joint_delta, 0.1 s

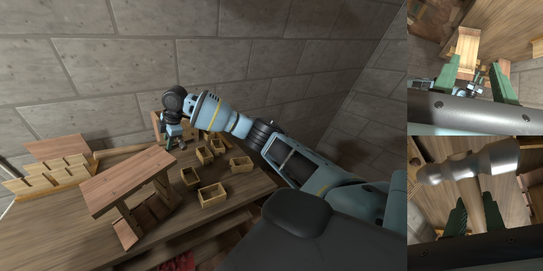R joints 102 35 -60 83 74 -93 -43, 629 -210 981, 23 18 -96, -97 12 -21, 23. L joints 84 66 -23 91 118 -104 -54, 470 377 1106, 6 -70 -71, 100 7 1, 44. Torso joints 409. Base. Head -38 35. Camera 183 -54 1332, 65 -50 -57, -61 -79 0

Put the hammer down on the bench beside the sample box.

R500488461415504485492477 L501500501500501499501500 B500500500
